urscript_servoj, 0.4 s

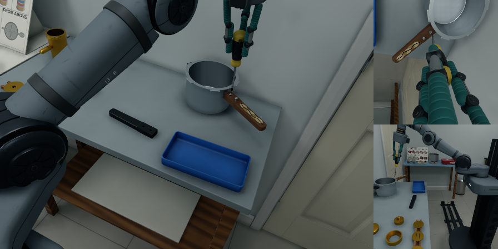R joints -16 36 54 15 -40 122 146, 705 -132 267, 22 -5 -97, 46 88 6, 31. Torso joints 718. Base. Camera 66 -242 592, 68 23 -69, 41 -91 10
servoj([-0.2772, 0.6369, 0.9353, 0.2631, -0.6967, 2.1217, 2.5513])
rq_move(193)
set_torso([0.718])
set_base([0.000, 0.000, 0.0000])

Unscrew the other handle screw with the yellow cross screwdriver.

servoj([-0.3512, 0.7331, 0.9499, 0.2565, -0.6834, 2.1090, 2.5389])
rq_move(255)
